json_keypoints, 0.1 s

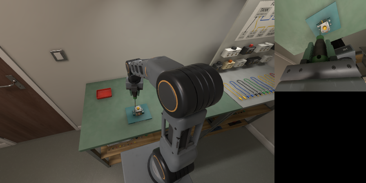R 445 46 234, 0 0 -100, -28 -96 0, 31. Base. Head -15 47. Camera 16 146 715, 66 -18 -73, -26 -97 0
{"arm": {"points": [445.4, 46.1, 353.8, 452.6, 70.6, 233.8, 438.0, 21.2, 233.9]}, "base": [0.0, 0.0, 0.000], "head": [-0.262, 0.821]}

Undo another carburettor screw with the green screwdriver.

{"arm": {"points": [445.6, 45.2, 350.8, 439.9, 66.0, 230.8, 450.2, 24.0, 230.8]}}
